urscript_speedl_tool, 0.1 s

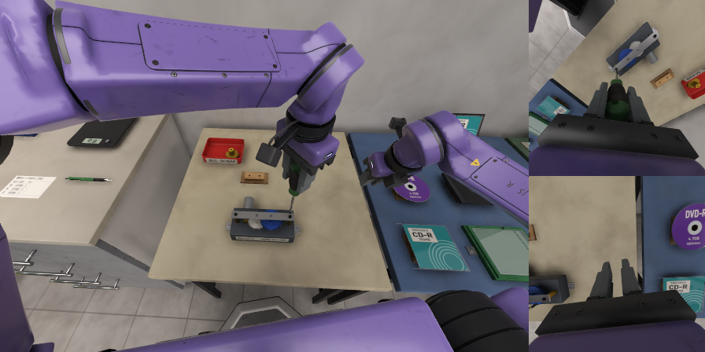R 279 423 318, -1 95 30, 100 0 6, 20. L 64 317 240, -1 100 -1, -59 0 81, 33. Base. Head -8 52. Camera 575, 0 79 62, 100 0 0

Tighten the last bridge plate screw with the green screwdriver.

speedl(in_tool([0.000, 0.000, 0.000, 0.00, 0.00, 0.00]), a=5) # right
rq_move(202) # right
speedl(in_tool([-0.004, -0.001, 0.034, 0.05, -0.07, -0.18]), a=5) # left
rq_move(254) # left
set_base([0.000, 0.000, 0.00])
set_head([0.00, 0.00])
